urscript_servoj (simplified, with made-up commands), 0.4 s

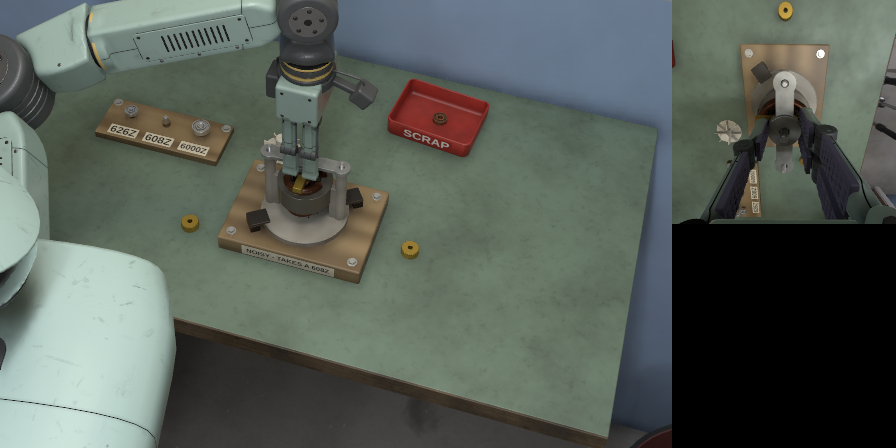R joints -20 108 73 99 70 103 19, 630 -255 148, 0 0 -100, -98 21 0, 33. Torso joints 611. Base. Camera -308 -344 1166, 63 3 -78, 8 -100 3
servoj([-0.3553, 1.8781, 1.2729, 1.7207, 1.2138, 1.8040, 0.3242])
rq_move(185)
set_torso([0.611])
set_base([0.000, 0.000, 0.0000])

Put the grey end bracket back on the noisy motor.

servoj([-0.3559, 1.8725, 1.2790, 1.7264, 1.2195, 1.7972, 0.3225])
rq_move(200)
set_base([0.000, 0.000, -0.0001])
